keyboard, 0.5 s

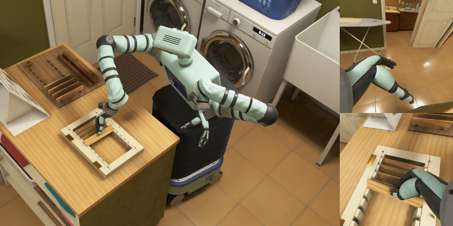R -188 1456 1168, -12 65 -75, -53 60 60, 0, tips 14 33 104, 13 48 105, 6 37 56. L 208 1250 1011, -59 69 -41, -73 -25 63, 81, tips 13 10 103, 18 -89 104, 3 -89 105. Base. Camera 1505, 7 74 67, 100 -10 0

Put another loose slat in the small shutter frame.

R> d2 f1 s2
